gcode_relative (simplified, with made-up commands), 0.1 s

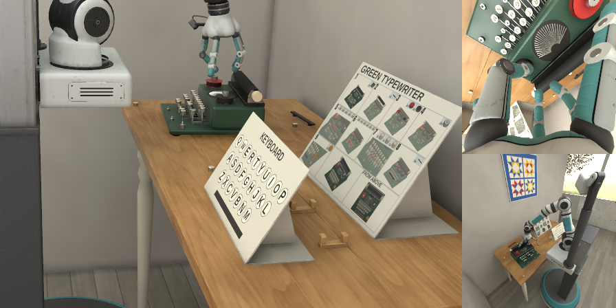R 468 207 181, 19 -1 -98, 94 -28 19, 43, tips 0 -30 146, 112 -36 130, 17 24 146, -17 24 146, -113 -37 129. Base. Camera -42 -1616 580, 27 91 -33, 96 -26 7

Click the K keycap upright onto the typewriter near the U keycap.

G91 G1 X23.8 Y-13.9 Z-0.5 A0.3 B0.8 C-2.6 S44.3
